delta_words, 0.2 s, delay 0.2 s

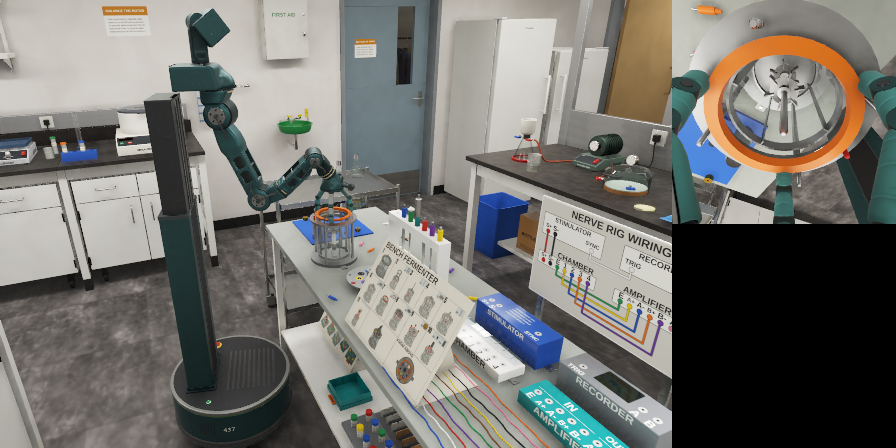R -24 674 1754, 1 100 1, -91 1 -42, 137, tips 0 -78 153, 66 38 153, -66 38 153. Base. Camera 875, -1 38 92, 100 2 0

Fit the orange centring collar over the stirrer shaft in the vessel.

R down 6 tipaway 0 close 2t500499500i501500500m499500500 B500500500
